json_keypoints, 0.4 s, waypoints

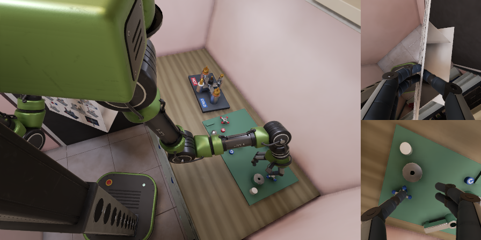R 104 -745 938, 0 1 -100, 61 79 1, 58, tips 0 -38 145, 12 37 146, -12 37 147. L 405 223 1072, -4 29 -96, 94 -32 -13, 0, tips 0 7 144, 12 -6 146, -12 -7 146. Base. Camera -175 -321 1671, 56 -4 -82, 5 -100 8
{"right": {"points": [103.3, -745.4, 1058.1, 79.9, -775.2, 937.8, 127.3, -713.8, 938.4], "thumb": [0.0, -38.0, 145.3], "index": [11.5, 36.7, 146.5], "middle": [-11.5, 36.5, 146.6]}, "left": {"points": [409.8, 188.5, 1187.2, 414.8, 219.5, 1070.9, 396.1, 226.0, 1073.5], "thumb": [0.0, 7.3, 144.5], "index": [11.5, -6.1, 145.5], "middle": [-11.5, -6.8, 145.8]}, "base": [0.0, 0.0, 0.000]}

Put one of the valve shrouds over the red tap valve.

{"right": {"points": [64.1, -739.5, 1036.2, 40.0, -769.8, 916.1, 87.5, -708.2, 916.2], "thumb": [0.0, -38.2, 145.3], "index": [11.5, 37.1, 146.5], "middle": [-11.5, 36.9, 146.6]}, "left": {"points": [409.7, 188.1, 1188.1, 415.1, 219.3, 1071.9, 396.4, 225.8, 1074.5], "thumb": [0.0, -17.3, 129.9], "index": [11.5, 17.9, 130.6], "middle": [-11.5, 16.6, 132.4]}, "base": [0.0, 0.3, 0.000]}
